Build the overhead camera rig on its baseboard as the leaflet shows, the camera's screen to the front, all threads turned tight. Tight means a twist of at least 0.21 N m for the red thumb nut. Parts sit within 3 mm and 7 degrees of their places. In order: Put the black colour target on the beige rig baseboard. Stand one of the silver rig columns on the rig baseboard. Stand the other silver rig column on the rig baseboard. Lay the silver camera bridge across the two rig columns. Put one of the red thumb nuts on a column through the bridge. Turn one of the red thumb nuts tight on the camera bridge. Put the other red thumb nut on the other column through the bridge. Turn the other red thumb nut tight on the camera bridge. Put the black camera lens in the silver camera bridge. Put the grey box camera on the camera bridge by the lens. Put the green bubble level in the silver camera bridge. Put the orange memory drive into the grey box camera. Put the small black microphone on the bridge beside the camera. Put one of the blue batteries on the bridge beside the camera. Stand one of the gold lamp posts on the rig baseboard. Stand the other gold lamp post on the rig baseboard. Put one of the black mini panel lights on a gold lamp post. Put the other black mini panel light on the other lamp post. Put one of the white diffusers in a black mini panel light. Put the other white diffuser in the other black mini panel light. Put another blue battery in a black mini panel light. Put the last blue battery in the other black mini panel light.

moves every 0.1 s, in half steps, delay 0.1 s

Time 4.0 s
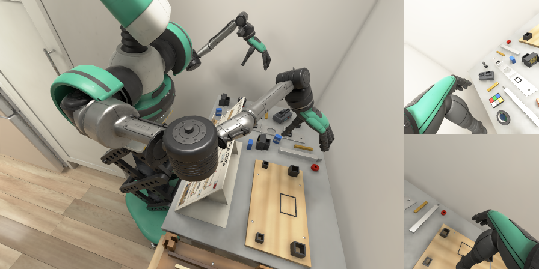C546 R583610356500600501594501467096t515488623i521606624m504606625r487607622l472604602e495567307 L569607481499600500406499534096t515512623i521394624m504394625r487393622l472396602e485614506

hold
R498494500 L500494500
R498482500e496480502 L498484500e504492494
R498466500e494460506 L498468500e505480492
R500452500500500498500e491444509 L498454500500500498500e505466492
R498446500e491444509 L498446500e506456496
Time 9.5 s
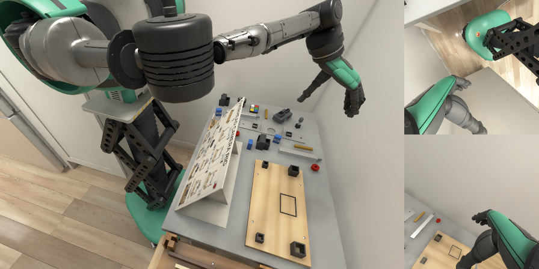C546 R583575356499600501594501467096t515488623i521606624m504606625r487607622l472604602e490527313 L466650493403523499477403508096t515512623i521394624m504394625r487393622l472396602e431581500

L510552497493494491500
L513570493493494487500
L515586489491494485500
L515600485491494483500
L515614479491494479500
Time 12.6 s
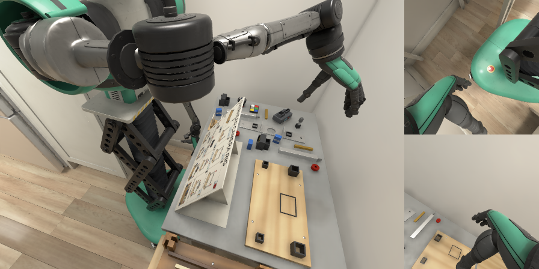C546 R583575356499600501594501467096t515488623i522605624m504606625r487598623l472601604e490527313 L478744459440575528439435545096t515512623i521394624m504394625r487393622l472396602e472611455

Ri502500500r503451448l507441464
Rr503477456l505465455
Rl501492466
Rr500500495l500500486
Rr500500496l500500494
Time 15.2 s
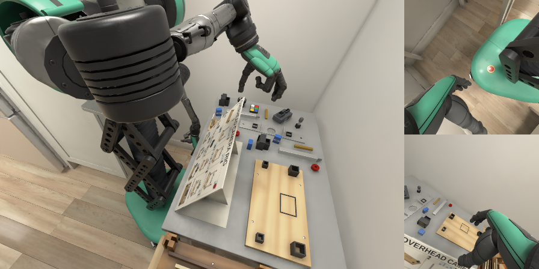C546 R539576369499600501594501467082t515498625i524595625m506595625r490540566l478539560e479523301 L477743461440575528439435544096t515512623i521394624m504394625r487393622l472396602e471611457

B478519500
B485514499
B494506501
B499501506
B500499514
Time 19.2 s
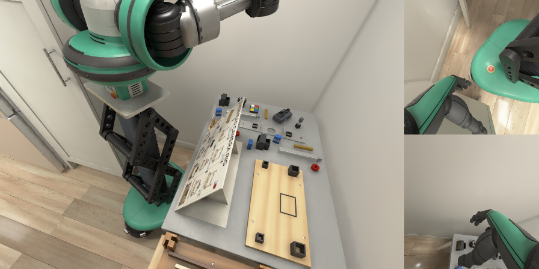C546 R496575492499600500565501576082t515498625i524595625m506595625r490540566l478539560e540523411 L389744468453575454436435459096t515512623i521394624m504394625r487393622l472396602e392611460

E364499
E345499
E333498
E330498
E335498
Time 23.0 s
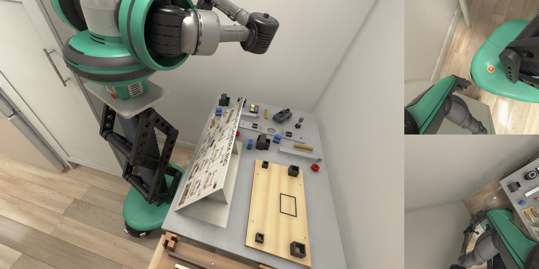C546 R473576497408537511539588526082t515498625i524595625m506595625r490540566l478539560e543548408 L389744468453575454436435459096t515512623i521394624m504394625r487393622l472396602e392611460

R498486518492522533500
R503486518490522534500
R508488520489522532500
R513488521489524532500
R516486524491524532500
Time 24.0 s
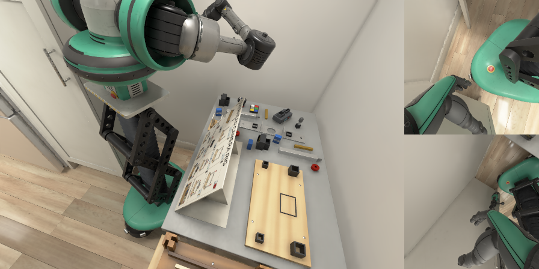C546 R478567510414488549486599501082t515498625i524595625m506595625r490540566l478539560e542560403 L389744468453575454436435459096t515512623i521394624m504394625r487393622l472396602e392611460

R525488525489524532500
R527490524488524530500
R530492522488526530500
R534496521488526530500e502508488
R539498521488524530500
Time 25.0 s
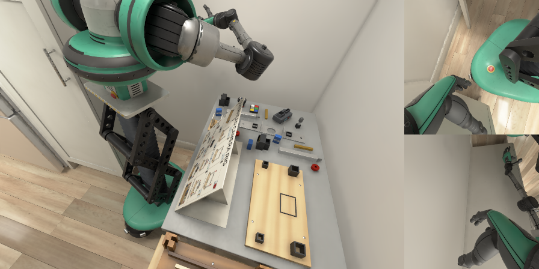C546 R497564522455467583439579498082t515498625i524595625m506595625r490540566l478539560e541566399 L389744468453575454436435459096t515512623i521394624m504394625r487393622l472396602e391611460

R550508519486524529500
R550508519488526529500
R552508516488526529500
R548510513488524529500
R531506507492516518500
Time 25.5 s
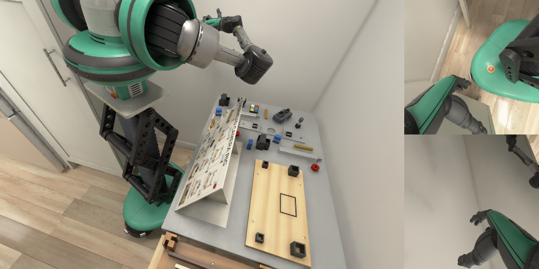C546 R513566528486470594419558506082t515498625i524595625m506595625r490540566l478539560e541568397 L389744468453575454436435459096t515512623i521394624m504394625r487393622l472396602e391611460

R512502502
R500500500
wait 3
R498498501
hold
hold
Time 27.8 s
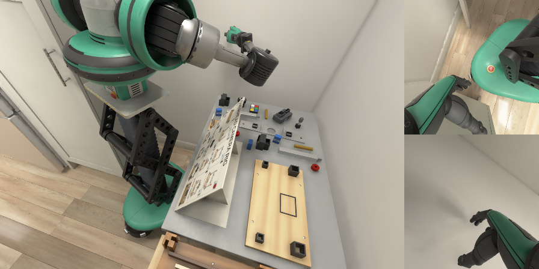C546 R551589526548514587412503548082t515498625i524595625m506595625r490540566l478539560e543567391 L389744468453575454436435459096t515512623i521394624m504394625r487393622l472396602e391611460

R544542480488524530500
R543544479488524529500
R542544475486524529500
R538546472487526531500
R537548468488526530500
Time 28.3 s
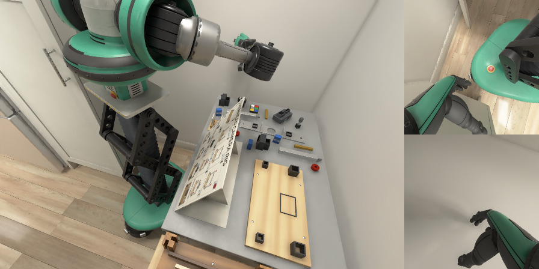C546 R564602520559540570428487568082t515498625i524595625m506595625r490540566l478539560e546561390 L389744468453575454436435459096t515512623i521394624m504394625r487393622l472396602e391611460

R536550466488524530500
R536550466486524529500
R537548468486524529500
R534550467488524530500
R532550466488524530500
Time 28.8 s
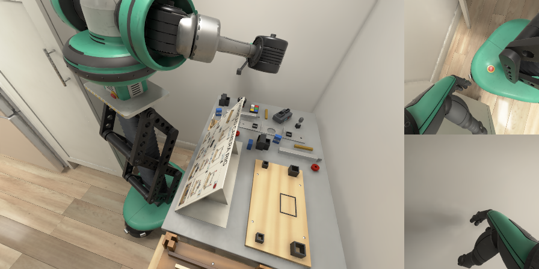C546 R572615511559561553447479582082t515498625i524595625m506595625r490540566l478539560e547557390 L389744468453575454436435459096t515512623i521394624m504394625r487393622l472396602e391611460

R529548465488526530500
R525546464488526530500
R521548461487524531500
R519544460488524530500
R514542460488524530500
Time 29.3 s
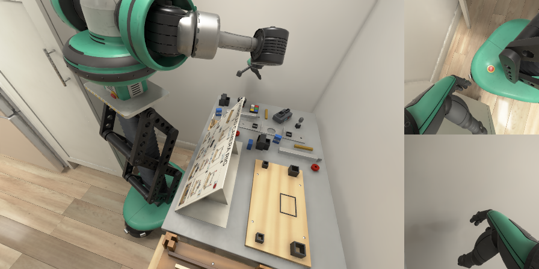C546 R579628501549580534473477593082t515498625i524595625m506595625r490540566l478539560e548552391 L389744468453575454436435459096t515512623i521394624m504394625r487393622l472396602e391611460

R509544458488526530500
R506544457488526530500
R506544455488524530500
R504544455488524530500
R504542455488524530500
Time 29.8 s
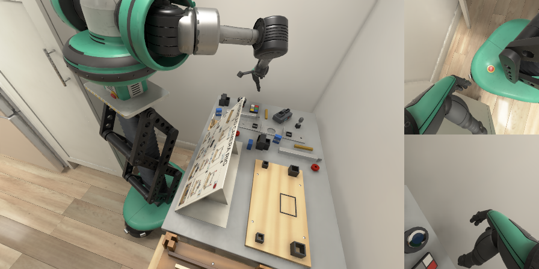C546 R580640489530594516500483599082t515498625i524595625m506595625r490540566l478539560e548547394 L389744468453575454436435459096t515512623i521394624m504394625r487393622l472396602e391611460

R502544456488524530500
R505542457490524530500
R503538464493520524500
R504534473492516518500
R502534478493512514500
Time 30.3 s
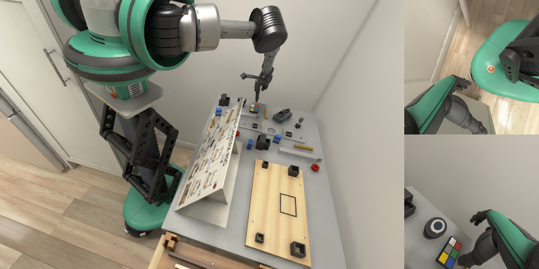C546 R580652478507600504524494597082t515498625i524595625m506595625r490540566l478539560e546544401 L389744468453575454436435459096t515512623i521394624m504394625r487393622l472396602e391611460

R502536478493510514500
R502540484496508510500
R501538491498506505500
R499522496499502503500
hold
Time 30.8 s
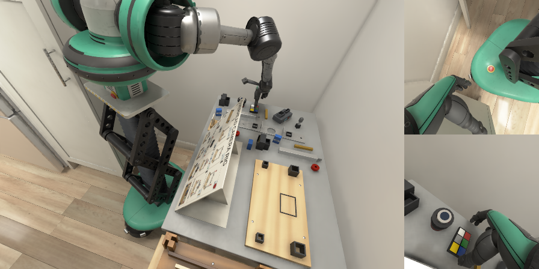C546 R580661474500600500530500596082t515498625i524595625m506595625r490540566l478539560e545550402 L389744468453575454436435459096t515512623i521394624m504394625r487393622l472396602e391611460

hold
R500500500
hold
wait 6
R499510496
R497522493500502500500
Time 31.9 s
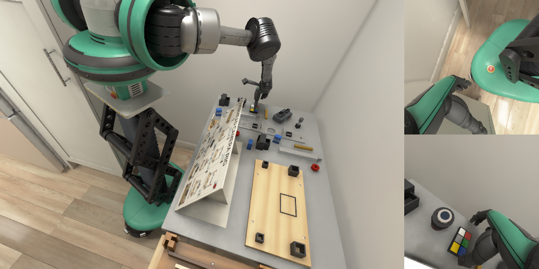C546 R580661474500600500529500596082t515498625i524595625m506595625r490540566l478539560e545552402 L389744468453575454436435459096t515512623i521394624m504394625r487393622l472396602e391611460

R496530491
R498530494
R499530498
R500528500
hold
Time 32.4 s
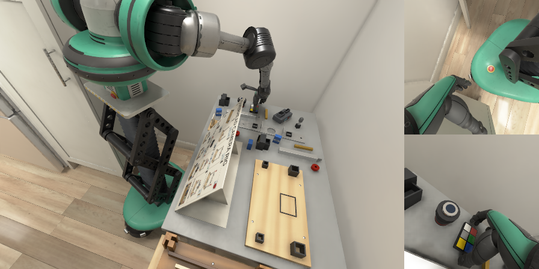C546 R580669473500600500530500595082t515498625i524595625m506595625r490540566l478539560e543559403 L389744468453575454436435459096t515512623i521394624m504394625r487393622l472396602e391611460

R500506500
hold
Rt500502500i500497500m500497500
Rt500508500i500492500m500492500
Rt500511500i500488500m500488500
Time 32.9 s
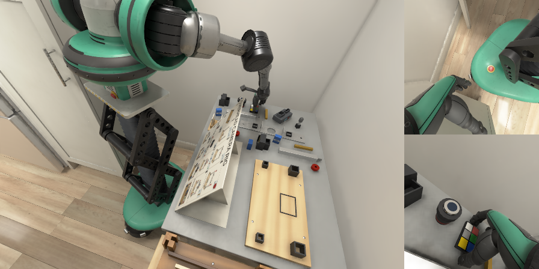C546 R580670473500600500530500595080t515499625i524594625m506594625r490540566l478539560e542560403 L389744468453575454436435459096t515512623i521394624m504394625r487393622l472396602e391611460

Rt500511500i500489500m500489500
Rt500503500i500499500m500499500
Rt500509500i500498500m500498499r500501498l501500498
Rt500515500i499496500m500496499r500500497
Ri499494500l501501497
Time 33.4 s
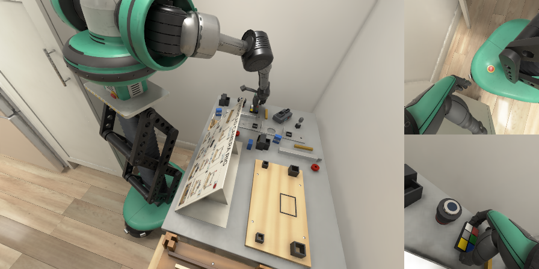C546 R580670473500600500530500595067t515505624i524587625m506587625r490540564l479539558e542560403 L389744468453575454436435459096t515512623i521394624m504394625r487393622l472396602e391611460

Rt500516500i499492500m500492500r500500497
R500500500t501515499r500500497l501500497
Rm500492499l500500498
Rr500500497l500500498
Rl500500498
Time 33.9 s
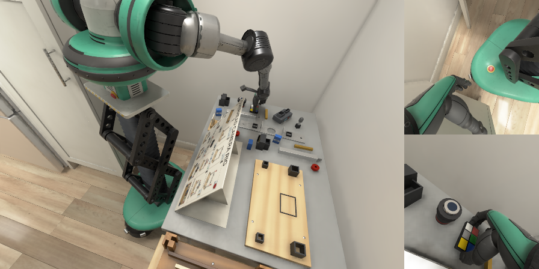C546 R580670473500600500530500595066t515506624i523586625m506586625r491540561l479540555e542560403 L389744468453575454436435459096t515512623i521394624m504394625r487393622l472396602e391611460

hold
Rr499501498l500501498
hold
hold
Rr500501499l500501499
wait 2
R500478500r500501499
R500456496
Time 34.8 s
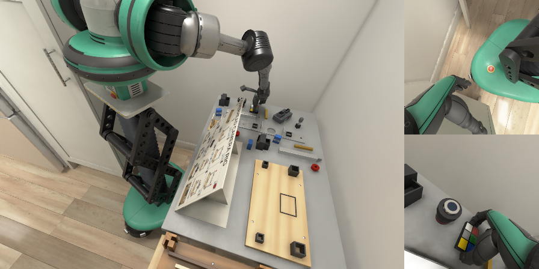C546 R580670473500600500530500595065t515506624i523586625m506586625r490542557l478542552e542560403 L389744468453575454436435459096t515512623i521394624m504394625r487393622l472396602e391611460

R511440478
R516442453
R527444427
R534448407499500503500
R538452396
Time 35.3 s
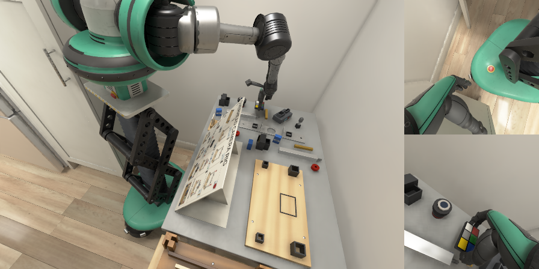C546 R584656462500600500530500595065t515506624i523586625m506586625r490542556l478542551e548546393 L389744468453575454436435459096t515512623i521394624m504394625r487393622l472396602e391611460

R538452395
R538450395
R538450395
R538450395
R538452395
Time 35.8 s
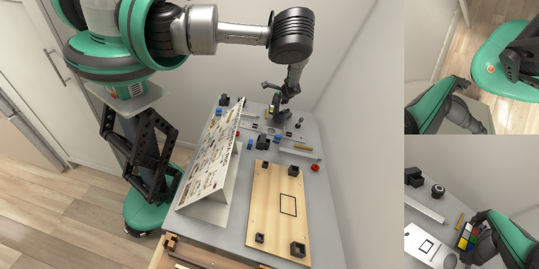C546 R593643436500600501530500595065t515506624i523586625m506586625r490542556l478542551e550538367 L389744468453575454436435459096t515512623i521394624m504394625r487393622l472396602e391611460

R535454393e471508400
R533458392e465520402
R524468387e459526407 Le501500502
R514478385e455524419
R504494380
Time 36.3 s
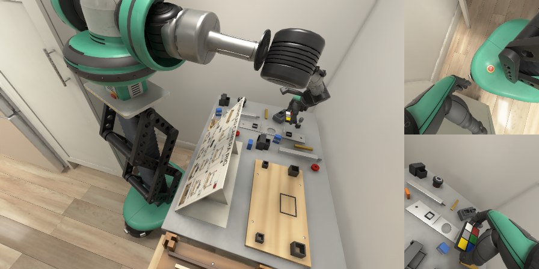C546 R601633409500600501530499595065t515506624i523586625m506586625r490542556l478542551e542540342 L389744468453575454436435459096t515512623i521394624m504394625r487393622l472396602e391611460

R492506383
R482520384e458502448
R474528386 Le503498503
R470534387
R468536392500498500500
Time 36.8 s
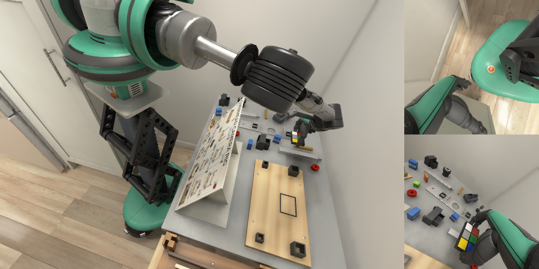C546 R597637376500600501530499595065t515506624i523586625m506586625r490542556l478542551e529543324 L389744468453575454436435459096t515512623i521394624m504394625r487393622l472396602e391611460

R466536393e472496472
R466536393t499515500i500493500r500501499l500500499e479492480
R468536392e487492488
R468536392e494494496
R468536392e506496504
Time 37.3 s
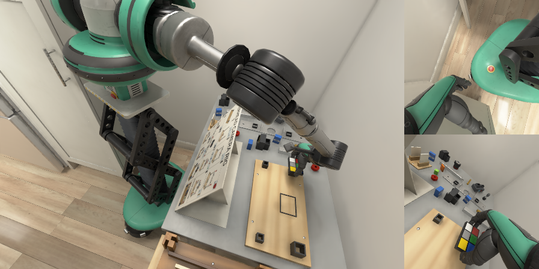C546 R589645351500600501529499596066t514506625i524586626m506586625r490543555l478542551e524542320 L389744468453575454436435459096t515512623i521394624m504394625r487393622l472396602e391611460

R469538394e517500515
R474540413t501516499e530508527
R482540434e546516544
R490540452
R494542470
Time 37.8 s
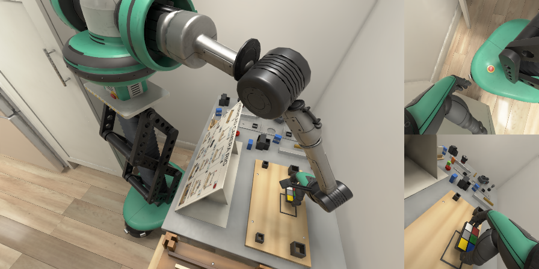C546 R582656327500600501530500596065t514506624i524586626m506587625r490543555l478542551e532545328 L389744468453575454436435459096t515512623i521394624m504394625r487393622l472396602e391611460

R497538488499500498500
R499522496
R499506498t502515500
hold
hold
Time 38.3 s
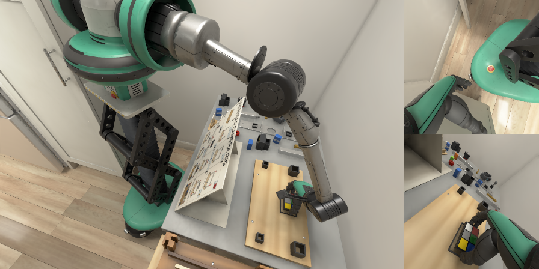C546 R582662325500600500530500596065t515506625i524586626m506586625r490543555l478542551e536551334 L389744468453575454436435459096t515512623i521394624m504394625r487393622l472396602e391611460

hold
hold
hold
R497506497501502502500
R494510496501504502500
R497512497
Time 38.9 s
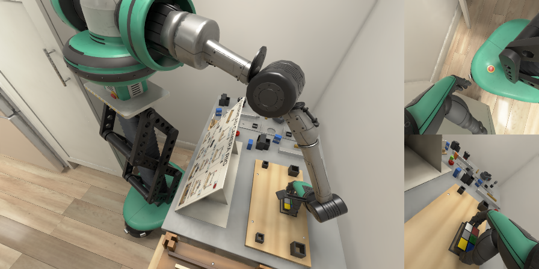C546 R581663325499600500531500595066t515506625i524586626m506586625r490543555l478542551e536552335 L389744468453575454436435459096t515512623i521394624m504394625r487393622l472396602e391611460

R501510502
R501510502
R501508502e498512501
R500506500e496510495
Re497506499
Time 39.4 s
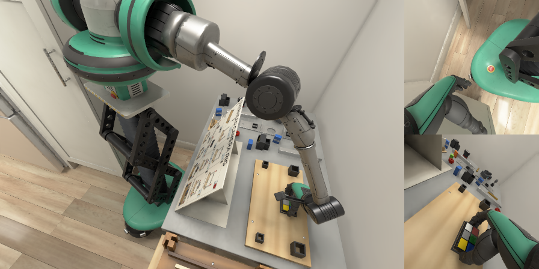C546 R581665325499600501531500595066t515506625i524586626m506586625r490543555l478542551e536554336 L389744468453575454436435459096t515512623i521394624m504394625r487393622l472396602e391611460

Le497502497
hold
hold
hold
hold
R500502500t500508500i500496500m500497500
